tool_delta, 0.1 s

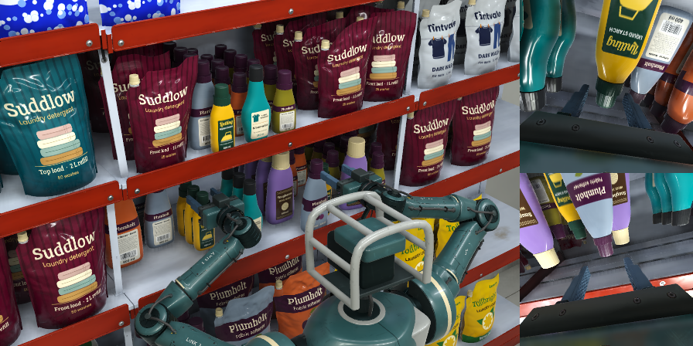R 202 866 1629, -56 0 83, -83 -1 -56, 62. L -148 921 1595, -57 0 82, -82 -1 -57, 62. Base. Camera 2121, 0 47 88, 100 0 0

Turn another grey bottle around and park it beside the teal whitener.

R500500500 L500500500500500500500 B500500500
